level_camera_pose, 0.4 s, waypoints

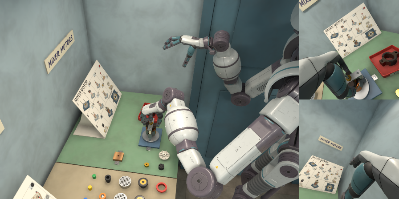R 150 733 1277, -57 81 11, -74 -57 36, 119, tips 21 -14 152, 30 130 154, 6 130 154. L 20 1037 1060, 2 100 1, 99 -2 -16, 34, tips 22 -20 153, 22 -93 154, 9 -55 79. Base. Camera 1156, 1 63 77, 100 -1 0
R538683569443581511426443536119t500500500i500500500m500500500 L505759515502600501599498484034t500500500i500500500m500500500 B500500500

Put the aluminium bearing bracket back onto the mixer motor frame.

R538683569442581512426442535119 L505759515502600501599499484034t500501500i500499500
